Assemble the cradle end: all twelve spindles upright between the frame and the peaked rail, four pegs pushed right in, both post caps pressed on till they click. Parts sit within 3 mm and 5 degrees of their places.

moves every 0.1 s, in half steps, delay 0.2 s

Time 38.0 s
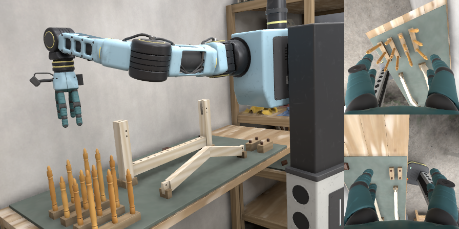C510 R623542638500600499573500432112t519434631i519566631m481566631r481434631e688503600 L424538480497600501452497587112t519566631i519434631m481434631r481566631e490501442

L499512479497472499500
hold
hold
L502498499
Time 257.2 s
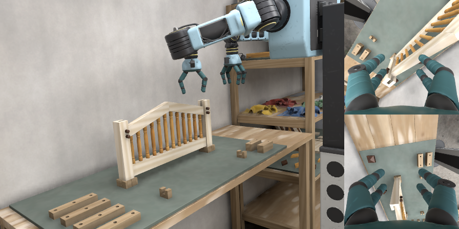C510 R574538658500600500563500423068t518458631i519542631m481542631r481458631e649483674 L521538604500600500400500500068t518542631i519458631m481458631r481542631e511490528

B508499500
B509499501
R500500500 B510499501
B510499501
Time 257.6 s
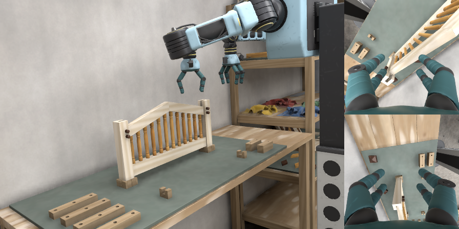C510 R573537660500600500563500423068t518458631i519542631m481542631r481458631e647483677 L520537606500600500400500500068t518542631i519458631m481458631r481542631e509490530

B510499501
B510499501
B511499501
B511499500
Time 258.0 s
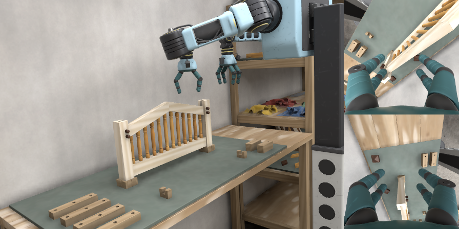C510 R569538663500600500564500423068t518458631i519542631m481542631r481458631e644483680 L516538609500600500400500499068t518542631i519458631m481458631r481542631e506490534

B510499500
B510499501
B510499501
B510499501
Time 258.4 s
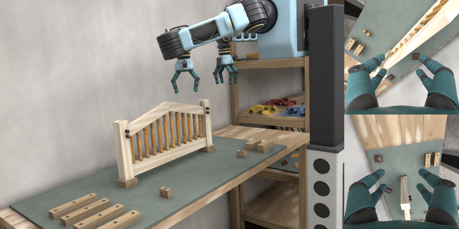C510 R566538667500600500564500423068t518458631i519542631m481542631r481458631e641483684 L513538613500600500400500499068t518542631i519458631m481458631r481542631e503490537

B509499501
B508499501
B508499500
B507499500
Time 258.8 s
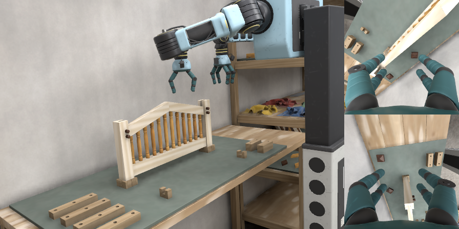C510 R563537670500600500564500423068t518458631i519542631m481542631r481458631e638483687 L510538616500600500400500499068t518542631i519458631m481458631r481542631e501490540

B506499500
B506500501
B505500501
B503500500
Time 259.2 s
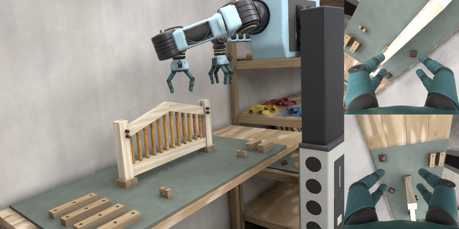C510 R561538672500600500564500423068t518458631i519542631m481542631r481458631e636483690 L509538618500600500400500499068t518542631i519458631m481458631r481542631e499490542

B502499500
B502499500
hold
hold
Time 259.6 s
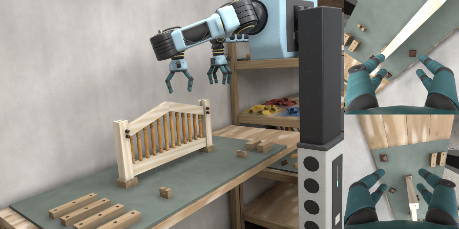C510 R560538673500600500564500423068t518458631i519542631m481542631r481458631e635483691 L507538619500600500400500499068t518542631i519458631m481458631r481542631e498490543

hold
B501500500
hold
B502500500
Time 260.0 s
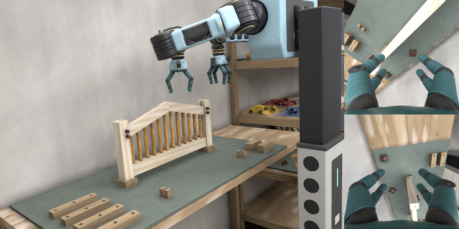C510 R560538674500600500564500423068t518458631i519542631m481542631r481458631e634483691 L507538619500600500400500499068t518542631i519458631m481458631r481542631e498490544

hold
B502500500
B503500500
B504500501
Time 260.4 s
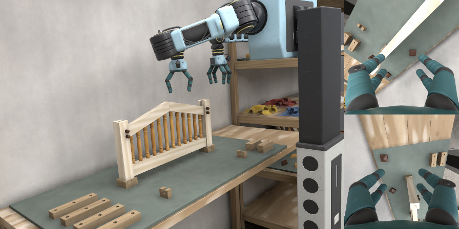C510 R559537674500600500564500423068t518458631i519542631m481542631r481458631e634483692 L507538620500600500400500499068t518542631i519458631m481458631r481542631e497490544

B503500501
B503499500
B504499500
B504500500
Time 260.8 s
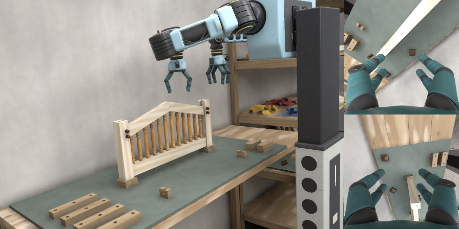C510 R558538675500600500564500423068t518458631i519542631m481542631r481458631e633483693 L506538621500600500400500499068t518542631i519458631m481458631r481542631e496490545

B504500500
B505499500
B505499501
B505500501
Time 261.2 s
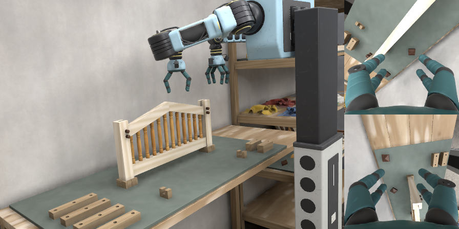C510 R557537677500600500564500423068t518458631i519542631m481542631r481458631e632483694 L505538622500600500400500499068t518542631i519458631m481458631r481542631e495490546

B505500500
B505499500
B500500500
hold
